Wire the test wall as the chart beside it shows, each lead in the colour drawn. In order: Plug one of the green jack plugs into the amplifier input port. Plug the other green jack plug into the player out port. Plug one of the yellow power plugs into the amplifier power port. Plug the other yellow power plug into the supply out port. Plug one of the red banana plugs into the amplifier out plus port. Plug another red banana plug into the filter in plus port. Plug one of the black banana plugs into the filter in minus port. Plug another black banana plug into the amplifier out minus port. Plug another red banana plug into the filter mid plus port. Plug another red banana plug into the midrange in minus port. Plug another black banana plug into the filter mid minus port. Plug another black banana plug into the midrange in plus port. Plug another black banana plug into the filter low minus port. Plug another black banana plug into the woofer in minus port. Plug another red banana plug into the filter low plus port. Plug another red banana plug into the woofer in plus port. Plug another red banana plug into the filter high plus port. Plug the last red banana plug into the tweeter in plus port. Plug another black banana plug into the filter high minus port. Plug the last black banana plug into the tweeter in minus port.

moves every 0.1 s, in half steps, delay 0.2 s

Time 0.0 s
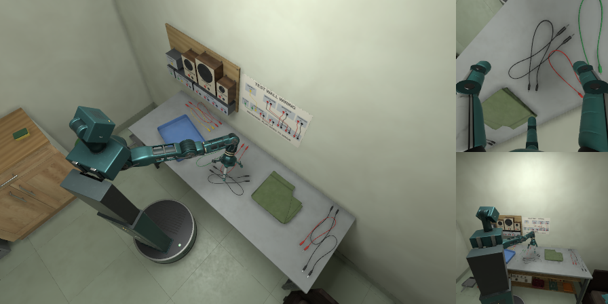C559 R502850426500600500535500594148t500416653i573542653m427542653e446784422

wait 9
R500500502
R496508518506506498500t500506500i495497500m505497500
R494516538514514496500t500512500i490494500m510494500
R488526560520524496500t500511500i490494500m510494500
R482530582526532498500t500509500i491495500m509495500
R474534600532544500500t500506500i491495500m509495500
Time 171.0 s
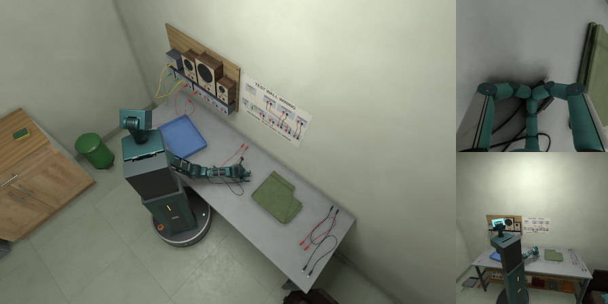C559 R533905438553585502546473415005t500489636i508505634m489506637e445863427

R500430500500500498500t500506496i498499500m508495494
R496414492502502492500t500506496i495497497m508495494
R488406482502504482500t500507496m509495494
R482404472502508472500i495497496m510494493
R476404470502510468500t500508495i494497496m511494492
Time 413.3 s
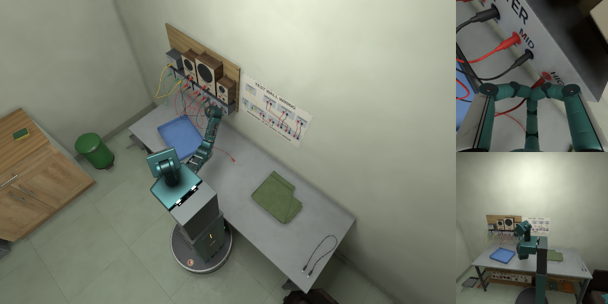C559 R483834529528576558593492465000t500490638i504502634m491505639e462831443

R516500516
R516502514
R516500514
R518500516
R518502516
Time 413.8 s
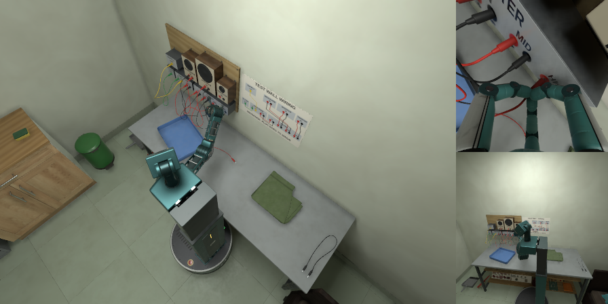C559 R484834530528577558593493465000t500490638i504502634m491505639e462829443

hold
hold
R508502506
R502500500
R500500498
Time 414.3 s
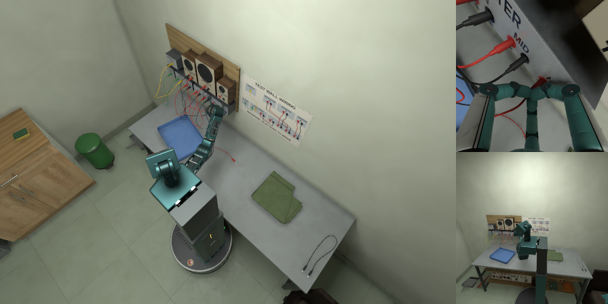C559 R485834531528577558593493465000t500490638i504502634m491505639e463828444

R498500496
R498500494
Rt500519484i482490482m525486474
Rt500520482i480489479m527485471
hold
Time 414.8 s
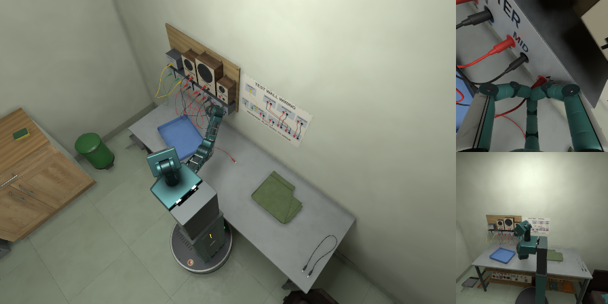C559 R485834531529576558593492464000t500490638i504502634m491505639e462829443

Rm526485472
R498500498t500514487i487493486m520489479
R500498498t500501496i501500497m505497492
R498496496t500492499i511506501m494504497
R496492494t500490500i512507502m492505498
R492484488t500490500i510506503m491505500
R490474480t500497500m495503501
R484458466500502500500m499501501
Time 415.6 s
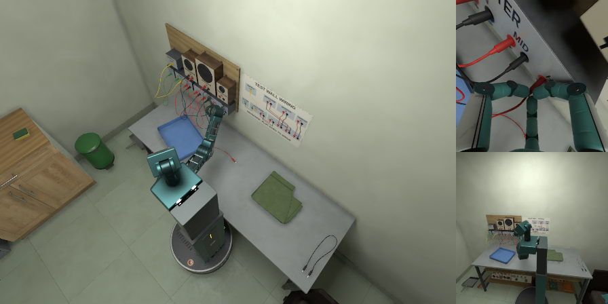C559 R485834530528576558593492464013t500484636i512507635m488507635e462829443

R484444450500506502500
R506452434498522510500
R538472422494542518500
R562498420494556524500
R572520422494560526500
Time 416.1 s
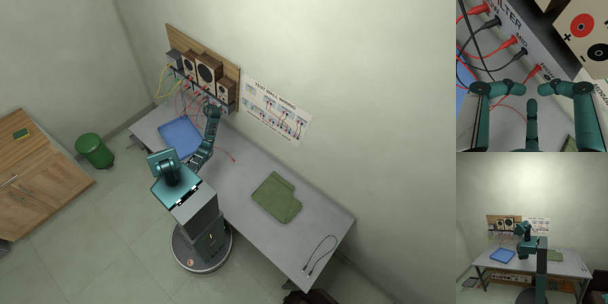C559 R483823520530577556591495458022t500481636i517510636m483510637e463829443

R574538424494560526500
R572546424492560526500
R562560430490560524500
R550572438486560522500
R538586444484558520500
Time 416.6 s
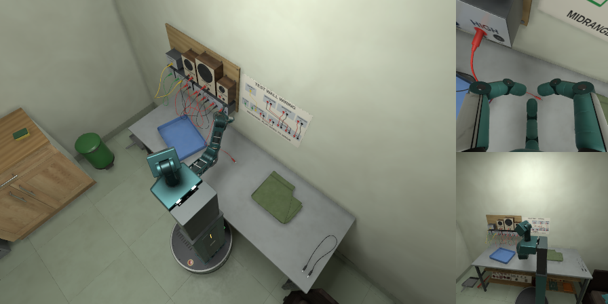C559 R501829498535587534556509418022t500481636i517510636m483510637e471836435

R532598448486554518500
R528606450490546518500
R524608454492540516500
R512610468486540514500
R496610486480542512500
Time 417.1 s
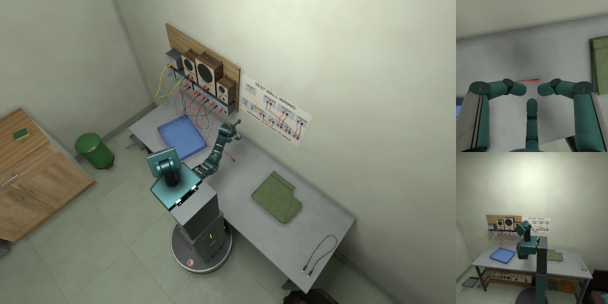C559 R511853482527596507508505400022t500481636i517510636m483510637e471848426

R474594510470544502500
R458576526464542490500
R458562524466534480500
R468560512472524478500
R486552498484512484500
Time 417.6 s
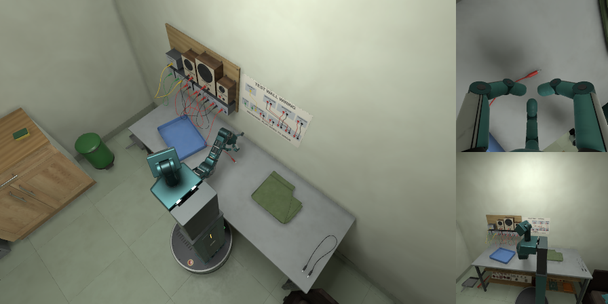C559 R508879479519596477469484406022t500481636i517510636m483510637e462854427

R502542488
R506526488
R504508496
hold
hold
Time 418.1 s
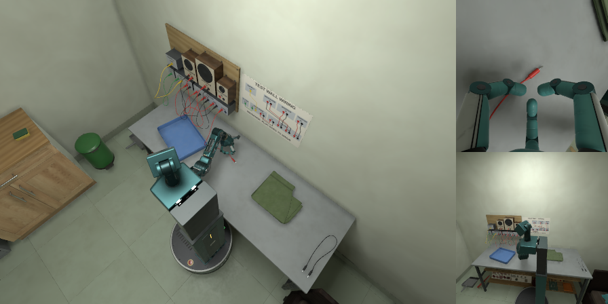C559 R506891479525589462457476413022t500481636i517510636m483510637e456856429

R502512496498500498500
R506528492496498496500
R506538490492498492500
R506538490492496490500
R506538490494496494500
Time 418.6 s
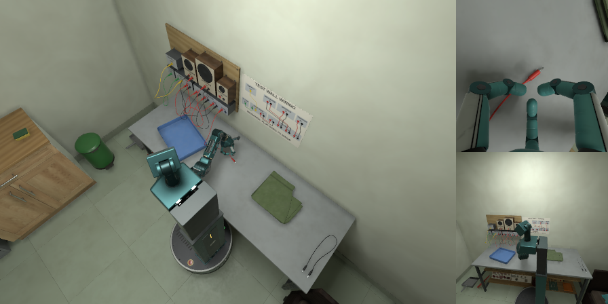C559 R506894478527588461457475413022t500481636i517510636m483510637e456857428

R508534488
R510524488500500498500
R508520490
R504514492
R502508496
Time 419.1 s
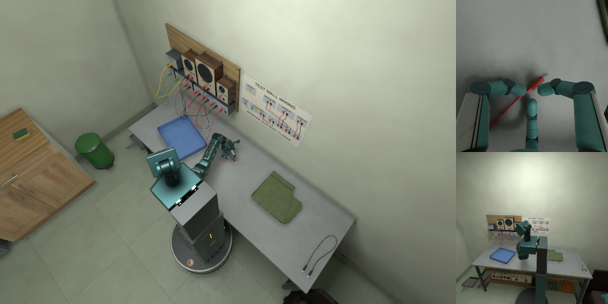C559 R508903475532585458457473414022t500481636i517510636m483510637e454860425

hold
hold
hold
R500500498t500505500i496498501m505497500
R502502498
Rt500505500i496498500
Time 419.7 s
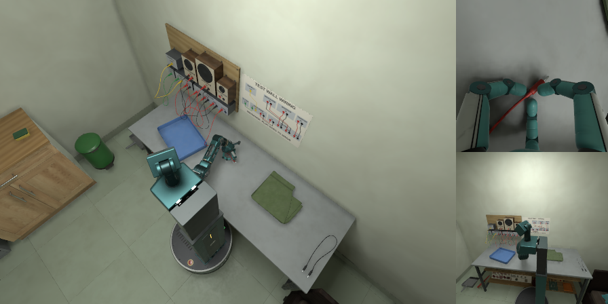C559 R509905474532585458457474414021t500481636i517510636m484509637e454861424

R500504500t500504500i495497500m505497500
Rt500504500i495497500m505497500
Rt500504500i499500500
Rt500504500m500500499
R500506500t500503497i495497496m506497495
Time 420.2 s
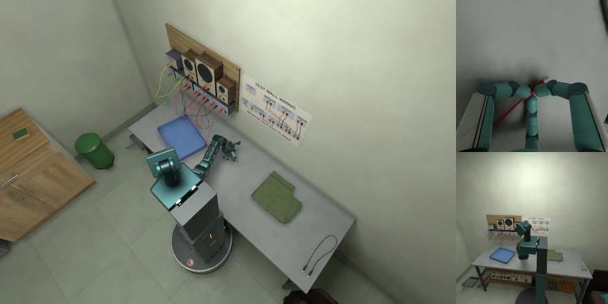C559 R509905474532585458457474414008t500488637i512507637m490506638e454861424

hold
hold
Rt500503497i497498499
Rt500504497i498499501m507496496
R502500500i498499501m507496495
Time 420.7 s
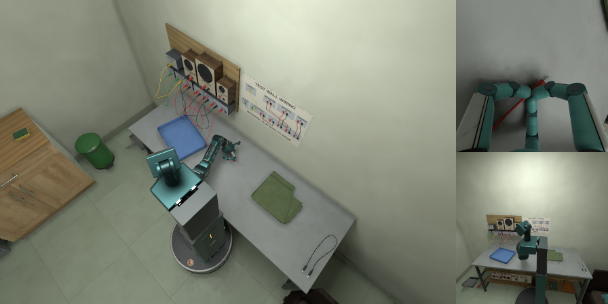C559 R509906474532585458457474414005t500489636i508505634m490506637e454861424

R502482498t500505496m508495494
R502458500t500506495i498499500m509494493
R502430500504498502500i497498499m509494492
R502412500510494506500t500507494i496498498m510494491
R506404498526480512500m510493491
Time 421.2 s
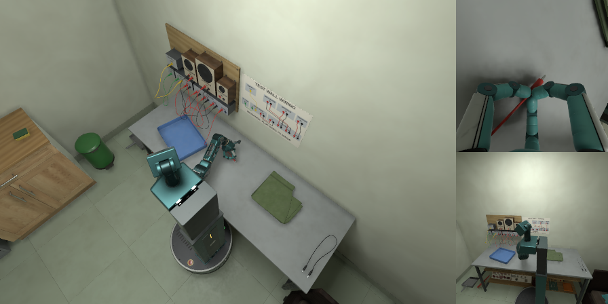C559 R510900474532585458457474413004t500489636i508505635m491505637e455861424

R510400498540466514500t500508493i495497497m511492490
R504392500542458508500t500508494i492495494
R496380508538458500500t500509494i492496494m512493490
R486378518528460494500i492495494m513492490
R478378528520464492500t500510494m514492489
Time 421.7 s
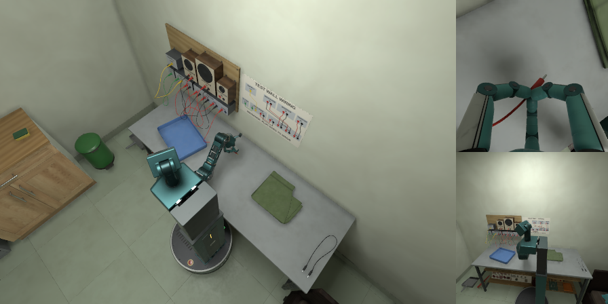C559 R510873475532595493483498401001t500489636i506503633m491505637e460861420

R468384536518462490500t500510493i491495493m515492488
R458388542518458488500t500511492i490494492m516491487
R448394546518450486500
R442402550520446484500t500512491i489494491m517490485
R434412556520446484500t500513490i488493490
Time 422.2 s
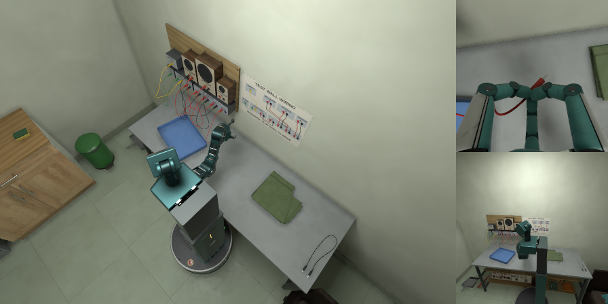C559 R503842485538589524521517404001t500490636i505503634m491505637e466852426

R426420562516446484500i488493489m518489484
R422428566512448484500
R418432570512448484500t500514489i487492488m519489482
R416434568512446484500
R422436564512444482500t500515488i485492487m520488481
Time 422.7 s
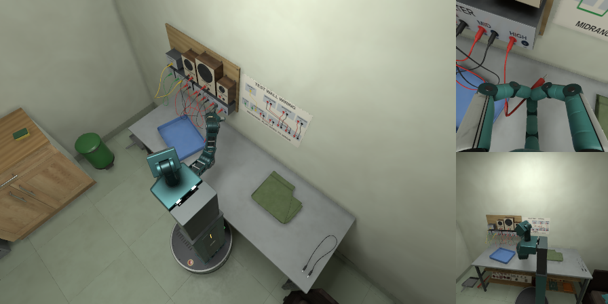C559 R483819501531578554567523429001t500490637i505503634m491505637e466841435

R452444566512450484500t500516488i485491486m521488480
R484456570510460488500
R514476560506478494500t500517486i484491484m522487478
R530494542i483490484m523487477
R524500522
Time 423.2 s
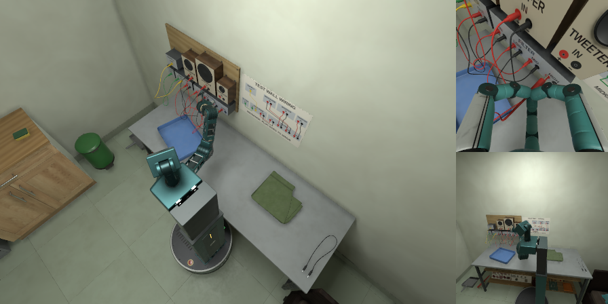C559 R470805520514569571593516466001t500490637i505503634m491505638e464827444

R510500506502500500500t500518485i482490483m524486476
Rt500517486i483490484m523487477
Rt500515489i486492488m520489482
R502500502
R508500508
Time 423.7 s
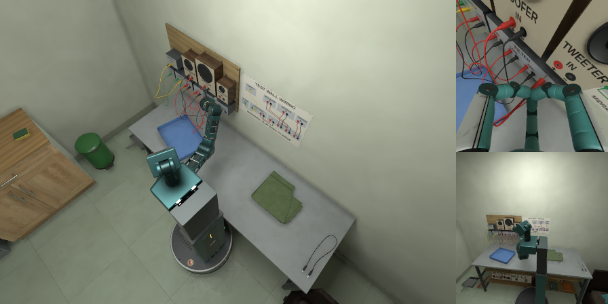C559 R473804524513569572593516467000t500490637i505503634m491505638e465823444

R514500514500502502500t500515488
R518500518500504502500
R518498518
R516500516500502500500
R512500514
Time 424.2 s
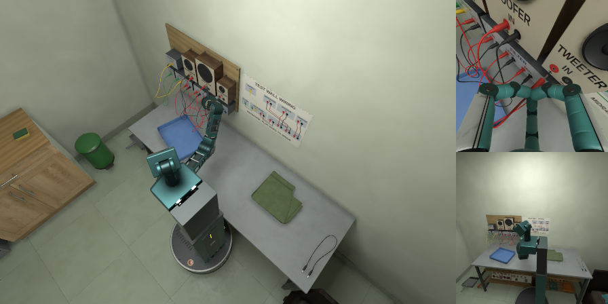C559 R476805527514569571592517466000t500490637i505503634m491505638e466821444

R510500510
R510498510
R508498508
R506500506
R504500504
